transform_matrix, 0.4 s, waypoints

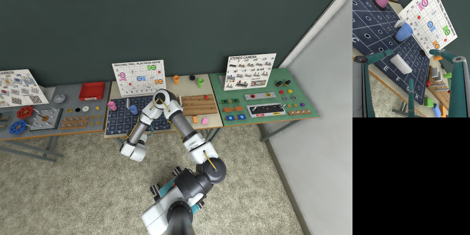R 566 -101 109, 77 -46 -43, -34 -88 34, 117, tips 0 -65 199, 56 33 199, -56 32 200. Base. Head -36 62. Camera 64 -41 1033, 38 -27 -89, -59 -81 0
matrix: 0.538 -0.336 0.773 0.566 0.117 -0.878 -0.464 -0.101 0.835 0.340 -0.433 0.109; gripper: 0.117; thumb: 0.000 -0.065 0.199; index: 0.056 0.033 0.199; middle: -0.056 0.032 0.200
base: 0.000 0.000 0.000
head: -0.631 1.084

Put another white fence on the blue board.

matrix: 0.464 -0.515 0.721 0.594 -0.279 -0.857 -0.433 -0.122 0.841 0.000 -0.542 0.141; gripper: 0.118; middle: -0.057 0.032 0.200
head: -0.628 1.084
